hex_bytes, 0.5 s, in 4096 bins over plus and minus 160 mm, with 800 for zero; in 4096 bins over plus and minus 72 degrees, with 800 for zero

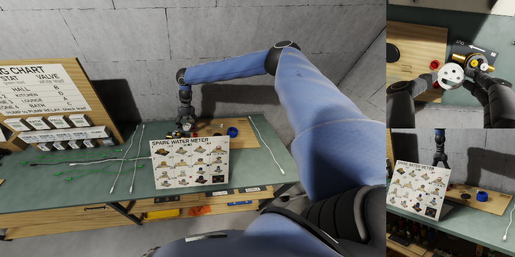R -46 694 692, 0 100 0, -99 0 -11, 56, tips 0 -40 176, 15 38 178, -15 39 178. Base. Head -16 46. Camera 824, 0 72 69, 100 0 0

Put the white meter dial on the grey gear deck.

8D4B828E98097FF7BBBBA800800800800800800800800800800800800800800
